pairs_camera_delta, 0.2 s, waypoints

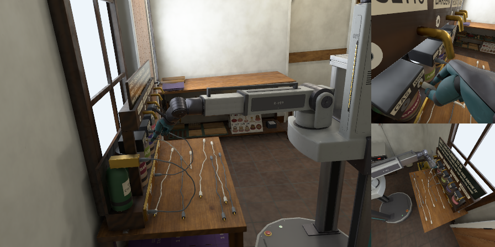R -150 72 1286, -48 86 17, -11 -25 96, 0, tips 19 39 122, 16 62 122, 7 32 70, -8 29 64, -17 30 57. Base. Camera 798, -8 -94 -34

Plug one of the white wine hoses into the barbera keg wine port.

position x=-8 y=+2 z=-2 rotation rx=+0.0 ry=-0.1 rz=+0.0 thumb thumb_x=+4 thumb_y=+32 thumb_z=-19 index index_x=+7 index_y=-33 index_z=-14 middle middle_x=+0 middle_y=+0 middle_z=+0 ring ring_x=+0 ring_y=-1 ring_z=-1 little little_x=+1 little_y=+0 little_z=+1
